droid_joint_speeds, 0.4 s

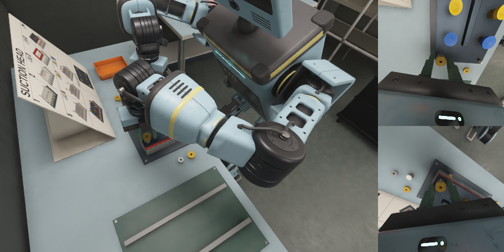R joints 143 30 -92 112 -72 91 37, 440 -95 90, 0 0 -100, -70 72 0, 32. L joints 138 24 -92 89 103 -95 -33, 539 95 88, 0 1 -100, -99 15 1, 32. Torso joints 304. Base. Camera 627 440 589, -34 -50 -79, -86 50 6

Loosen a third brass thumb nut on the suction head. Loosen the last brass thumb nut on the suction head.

[0.17, -0.01, -0.21, -0.01, 0.10, -0.16, 2.00, 0.71, -0.12, 0.01, 0.16, 0.02, -0.12, -0.10, -2.05, 0.71, 0.002, 0.000, 0.000, 0.000]
